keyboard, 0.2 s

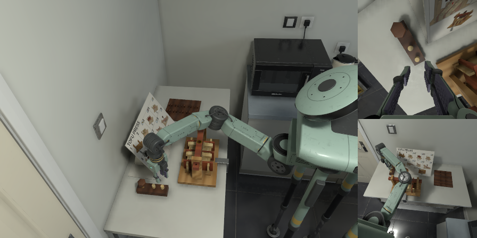R -159 1085 747, 1 100 0, 62 -1 78, 33. Base. Camera 1227, -5 69 72, 100 7 0

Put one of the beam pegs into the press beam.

> a3 f14 s2
